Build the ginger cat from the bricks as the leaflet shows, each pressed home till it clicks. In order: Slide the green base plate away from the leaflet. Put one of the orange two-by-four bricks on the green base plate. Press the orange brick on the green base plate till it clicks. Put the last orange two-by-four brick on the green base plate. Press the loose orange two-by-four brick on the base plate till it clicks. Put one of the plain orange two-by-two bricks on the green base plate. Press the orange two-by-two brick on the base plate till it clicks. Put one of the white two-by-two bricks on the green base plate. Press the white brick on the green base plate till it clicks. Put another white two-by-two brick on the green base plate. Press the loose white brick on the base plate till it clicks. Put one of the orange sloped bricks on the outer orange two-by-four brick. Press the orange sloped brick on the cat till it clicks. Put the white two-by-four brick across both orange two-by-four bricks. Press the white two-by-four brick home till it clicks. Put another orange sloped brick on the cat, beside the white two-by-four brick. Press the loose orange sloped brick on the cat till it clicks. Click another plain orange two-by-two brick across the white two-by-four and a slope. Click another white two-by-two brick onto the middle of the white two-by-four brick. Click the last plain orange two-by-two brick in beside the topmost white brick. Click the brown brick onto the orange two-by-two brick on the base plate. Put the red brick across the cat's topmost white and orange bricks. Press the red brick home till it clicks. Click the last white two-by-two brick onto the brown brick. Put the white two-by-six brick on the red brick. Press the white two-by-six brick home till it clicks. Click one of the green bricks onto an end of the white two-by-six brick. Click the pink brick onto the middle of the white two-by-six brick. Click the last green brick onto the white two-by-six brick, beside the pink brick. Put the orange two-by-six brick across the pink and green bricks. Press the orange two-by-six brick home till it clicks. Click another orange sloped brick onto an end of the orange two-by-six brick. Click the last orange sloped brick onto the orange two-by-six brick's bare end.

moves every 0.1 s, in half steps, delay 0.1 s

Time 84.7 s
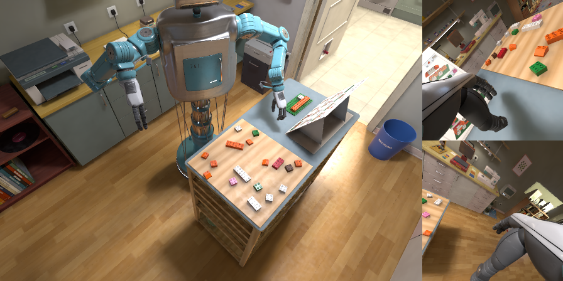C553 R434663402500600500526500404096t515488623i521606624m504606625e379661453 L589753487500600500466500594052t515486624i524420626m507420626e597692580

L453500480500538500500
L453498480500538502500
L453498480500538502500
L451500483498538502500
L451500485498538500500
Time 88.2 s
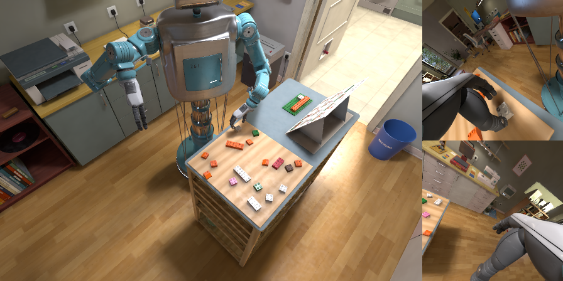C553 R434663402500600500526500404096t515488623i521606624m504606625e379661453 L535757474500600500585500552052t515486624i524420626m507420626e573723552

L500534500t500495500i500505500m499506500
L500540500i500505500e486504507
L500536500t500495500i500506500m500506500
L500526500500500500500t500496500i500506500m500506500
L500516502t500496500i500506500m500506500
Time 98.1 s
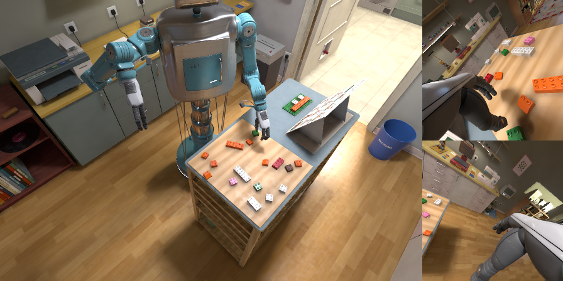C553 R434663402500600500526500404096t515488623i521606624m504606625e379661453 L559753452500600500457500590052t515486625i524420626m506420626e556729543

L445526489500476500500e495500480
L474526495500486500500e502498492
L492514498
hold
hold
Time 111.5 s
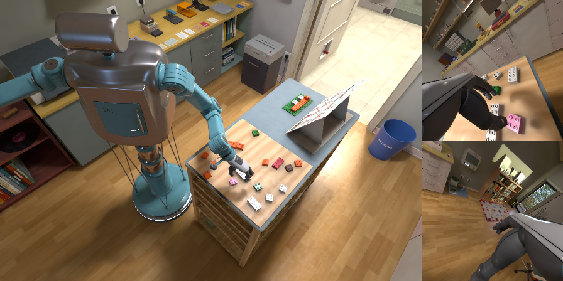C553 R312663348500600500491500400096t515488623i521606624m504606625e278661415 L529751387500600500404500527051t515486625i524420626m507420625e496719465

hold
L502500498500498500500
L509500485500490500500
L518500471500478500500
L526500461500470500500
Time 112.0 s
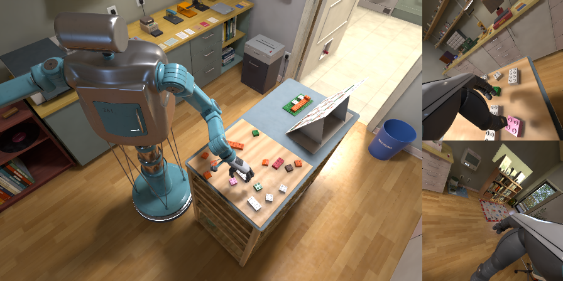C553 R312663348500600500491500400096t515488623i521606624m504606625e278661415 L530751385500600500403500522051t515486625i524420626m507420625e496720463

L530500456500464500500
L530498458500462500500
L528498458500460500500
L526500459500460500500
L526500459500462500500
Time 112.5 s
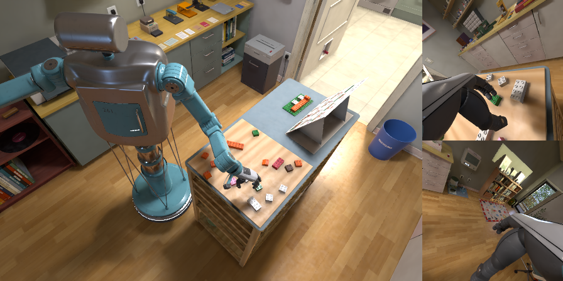C553 R312663348500600500491500400096t515488623i521606624m504606625e278661415 L538751374500600500401500488051t515486625i524420626m507420625e496722442

L528500458500462498500
L528502458500462498500
L528510458500462500500
L524518463500462500500
L517526475498466498500
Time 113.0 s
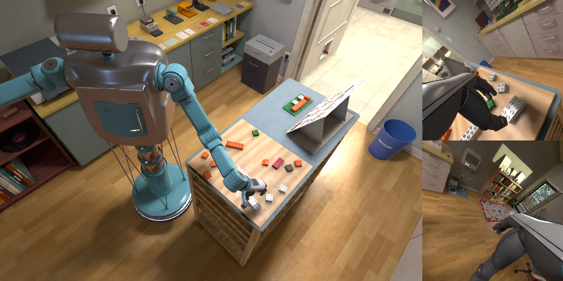C553 R312663348500600500491500400096t515488623i521606624m504606625e278661415 L545752363499600500411500454051t515486625i524420626m507420625e495718420

L507532490498474498500
L500524498500486500500
hold
hold
hold
L502518500t500495500i500505500m500505500
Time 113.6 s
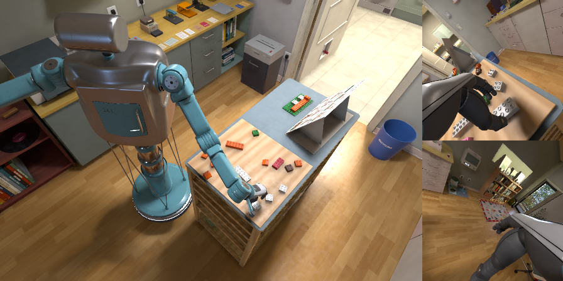C553 R312663348500600500491500400096t515488623i521606624m504606625e278661415 L546757360500600500419500441051t515486625i524420626m507420625e494715411

L502536500
L500540500500498500500t500495500i500505500m500505500
L500534500t500495500i500506500m500505500
L500526500t500495500i500506500m500505500
L500516500t500495500i500507500m500505500
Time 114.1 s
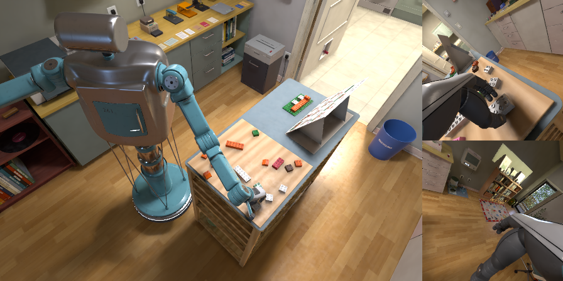C553 R312663348500600500491500400096t515488623i521606624m504606625e278661415 L546765360500600500420500440040t516480625i524426626m507426625e493715411

Lt499494500i500507500m500505500
L500502500t499494499i500507499m500505500
Lt500499499i500501499m500505500
Lt501496499i500503499m500501500
Lt501491498i499505499m500501499
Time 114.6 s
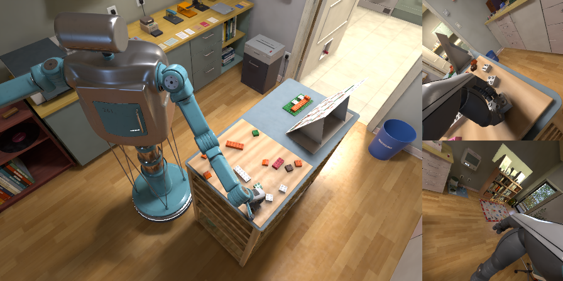C553 R312663348500600500491500400096t515488623i521606624m504606625e278661415 L546767360500600500420500440029t515477625i524433626m507432626e492715410

L500496500t501488498i499506499m500502499
L500478500e508500508
L504460502500502500500t501490498m500503499e515498511
L529448514500510500500
L556446531500520500500m499504498
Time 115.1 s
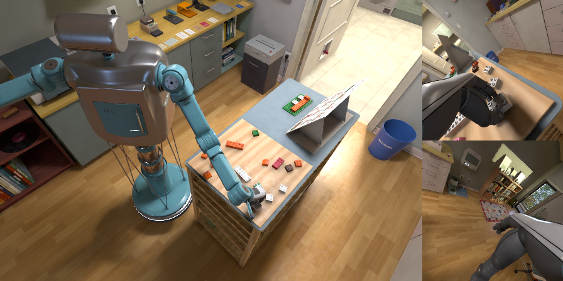C553 R312663348500600500491500400096t515488623i521606624m504606625e278661415 L547763360500600500420500441028t515475625i524433626m507432625e494715412

L578462544500528500500
L591482553500532500500
L593494561500534500500
L592496565500536500500
L586496572500536500500
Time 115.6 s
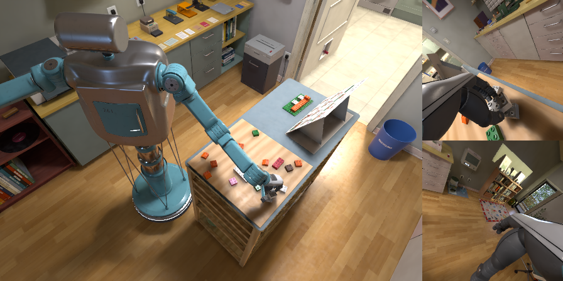C553 R312663348500600500491500400096t515488623i521606624m504606625e278661415 L567755372500600500407500462028t515475625i524433626m506432625e506714426

L580496578500536500500
L573496584500538498500
L563496591500538498500
L553496595500538500500e513480591
L543498598500538500500e507478592
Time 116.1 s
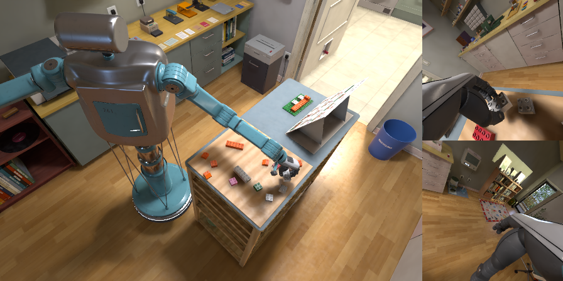C553 R312663348500600500491500400096t515488623i521606624m504606625e278661415 L587754393500600500400500496028t515475625i524433626m506432625e513710447

L533498602500538500500
L524500607500538500500
L514498609500538498500
L506500612500538500500
L496500610500538500500
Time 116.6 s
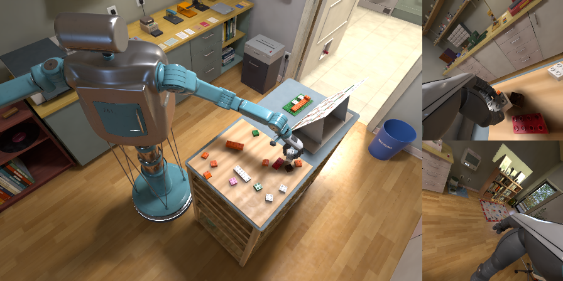C553 R312663348500600500491500400096t515488623i521606624m504606625e278661415 L596753421500600500405500531028t515475625i524433626m506432625e513704470

L488500611500538500500
L480498611500536500500
L474498608500536500500
L470500606500534500500
L467502598500532500500
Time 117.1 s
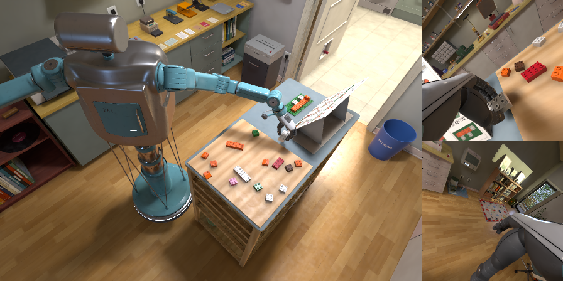C553 R312663348500600500491500400096t515488623i521606624m504606625e278661415 L592753451500600500421501561028t515475625i524433626m506432625e506697489

L470502578500524500500
L479500555502516500500
L490500529502510500500
hold
L500502498500500502500
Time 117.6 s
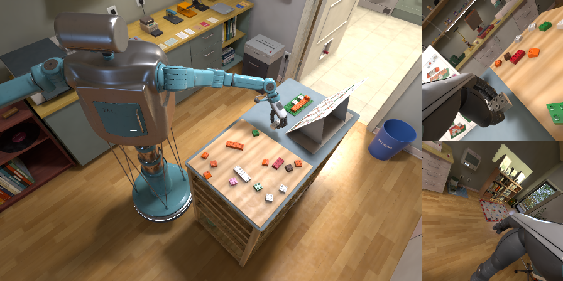C553 R312663348500600500491500400096t515488623i521606624m504606625e278661415 L586753469501600500434501575028t515475625i524433626m506432625e502695495

hold
hold
B498502500
B492507500
B483514500
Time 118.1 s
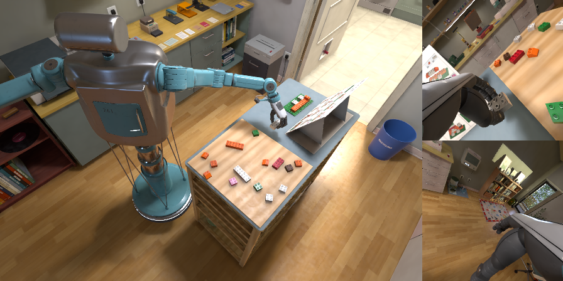C553 R312663348500600500491500400096t515488623i521606624m504606625e278661415 L586753469500600500434500575028t515475625i524433626m506432625e502695495

L502502504 B474521501
B466528501
L502502504 B460533501
B456537501
B453539501
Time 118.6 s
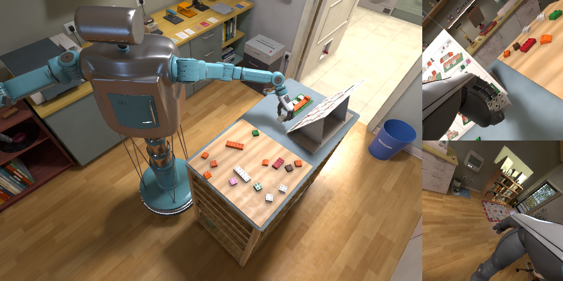C553 R327663362500600500491500400096t515488623i521606624m504606625e292661429 L600753484500600500434500575028t515475625i524433626m506432625e516695509

B451540501
B451540501
B454538501
B458535501
B462531501
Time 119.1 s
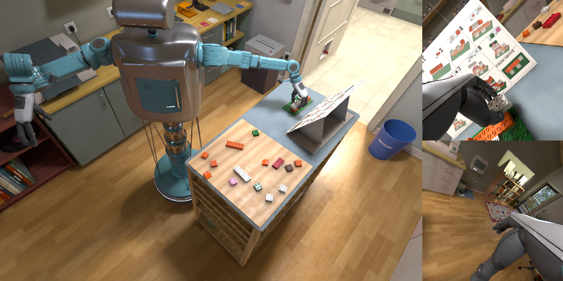C553 R352662387500600500492500400096t515488623i521606624m504606625e317661453 L625753509500600500433500574028t515475625i524433626m506432625e541695535

B468526501
B476520501
B485513500
B493506500
hold
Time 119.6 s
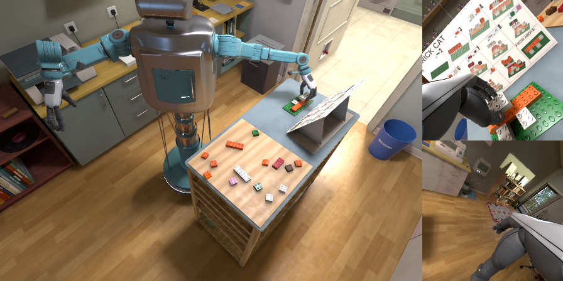C553 R367662402500600500492500400096t515488623i521606624m504606625e332661467 L639753525500600499433500574028t515475625i524433626m506432625e555695550

hold
hold
Lt500491498i499507498m501503499
hold
hold
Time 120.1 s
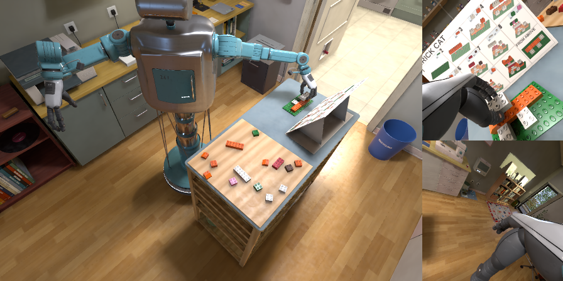C553 R367663402500600500492500400096t515488623i521606624m504606625e332661468 L639753525500600500433500574028t515475625i524433626m506432625e555695550

hold
L494504494
L489510491
L494522494
L500532500500502500500
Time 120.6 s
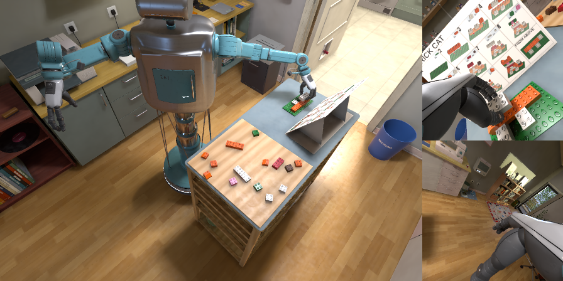C553 R367663402500600500492500400096t515488623i521606624m504606625e332661468 L638754524500600500433500574028t514475624i524434625m507432625e554696550

L504534502
L504526502t502490498i499506499
L502514502
hold
hold
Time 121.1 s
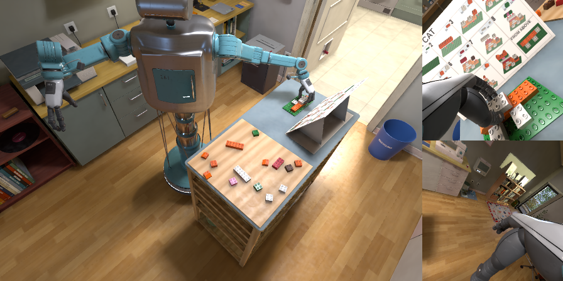C553 R367663402500600500492500400096t515488623i521606624m504606625e332661468 L639761524500600500434500575028t514475624i524434626m507432625e556698547

hold
L500500502500492500500
L500502504500486500500
hold
L500502500
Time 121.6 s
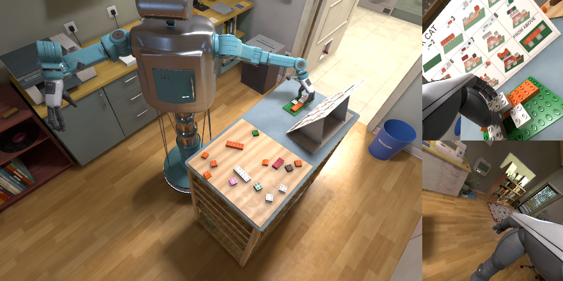C553 R367663402500600500492500400096t515488623i521606624m504606625e332661468 L639761525500600500429500571028t514475625i524434626m507432625e554698548

L500504500
L500506500
L502504500
L502504498
L500506498t503490498m499503499
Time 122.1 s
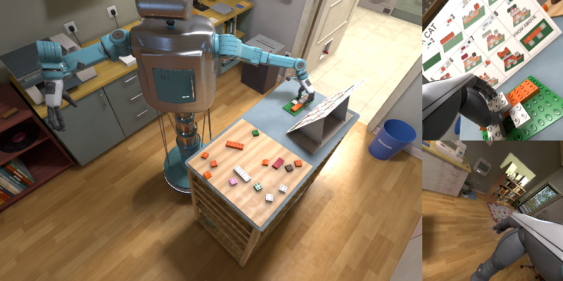C553 R367663402500600500492500400096t515488623i521606624m504606625e332661468 L639762525500600500429500571028t514475625i524434626m507432625e554699547

L500506500
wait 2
L500502500t502492499i500504499m500502500
L500498500t501497500i500502500m500501500
L500498500t500501500i500499500m500499500
L500498500t500501500i500499500
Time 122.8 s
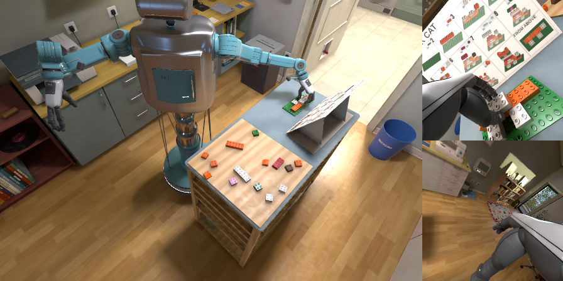C553 R367663402500600500492500400096t515488623i521606624m504606625e332661468 L639762525500600500429500571029t515476625i524433626m506432625e555699547

L500490500t500502500i500498500m500498500
L500480500t500502500i500498500m500497500
L502468498t500505500i499493500m500494500
L506462494t501510499i500488499m500489500
L523472479t501508499m500492500
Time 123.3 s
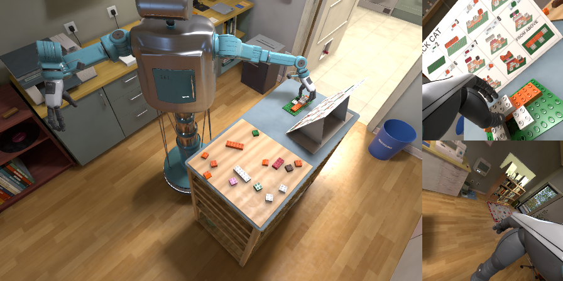C553 R367663402500600500492500400096t515488623i521606624m504606625e332661468 L639757524500600500429500571039t514480625i524428626m506426625e554697549

L536488468
L531504472t500501500
L517512485
L506516494
L502518498
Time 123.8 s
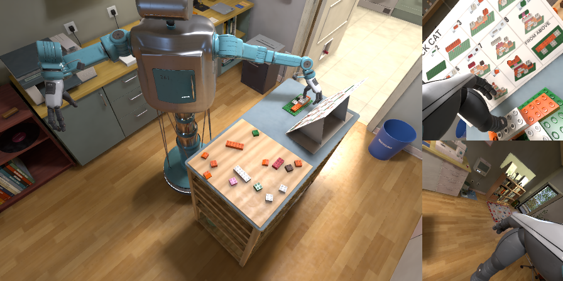C553 R367663402500600500492500400096t515488623i521606624m504606625e332661468 L645756519500600500429500571053t515487624i524419625m507420625e560696545

L500520500
L500522500
L500526500
L500532500
L500532502
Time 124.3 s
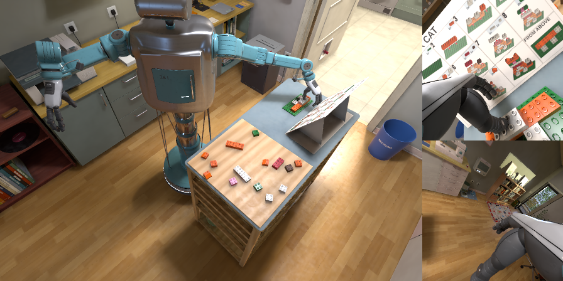C553 R366663402500600500492500400096t515488623i521606624m504606625e332661468 L646759518500600500429500571055t515489624i524419625m507420625e562697543

Lt501496501
hold
Lt501494501
Lt501493501
L496520504
L494506506t501492500
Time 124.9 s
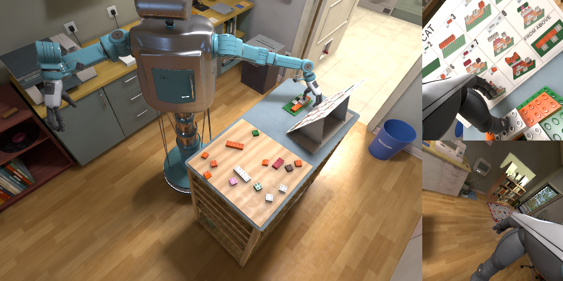C553 R366663402500600500492500400096t515488623i521606624m504606625e332661468 L646759518499600501429498571056t515490624i524419625m507420625e563696542

L496488504t501493500
L498466500t501495500
L483454481498502498500t500500501
L455460450500510500500t500503500
L436478425500516500500t499504499
